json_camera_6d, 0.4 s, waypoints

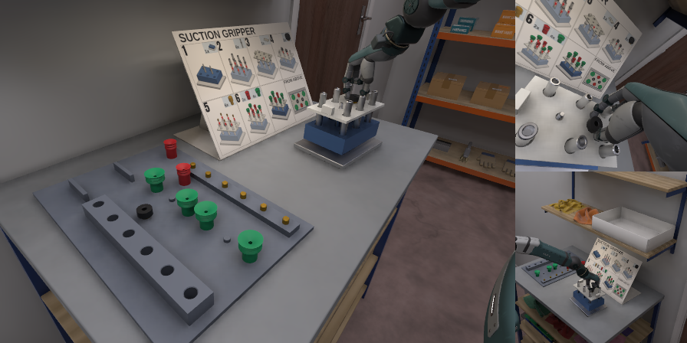R 247 -193 748, -5 84 54, -38 -51 77, 3, tips 3 34 125, 28 59 126, 7 45 69. Base. Camera 365, 5 -84 -54
{"arm": {"position": [0.247, -0.193, 0.748], "rotation": [-0.924, 0.170, -0.343, -0.380, -0.515, 0.769], "gripper": 0.003, "thumb": [0.003, 0.034, 0.125], "index": [0.028, 0.059, 0.126], "middle": [0.007, 0.045, 0.069]}, "base": [0.000, 0.000, 0.000]}

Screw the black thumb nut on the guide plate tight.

{"arm": {"position": [0.247, -0.193, 0.747], "rotation": [-0.922, 0.171, -0.347, -0.384, -0.515, 0.767], "gripper": 0.000, "thumb": [0.020, 0.047, 0.119], "index": [0.019, 0.045, 0.119], "middle": [0.007, 0.045, 0.069]}, "base": [0.000, 0.000, 0.000]}
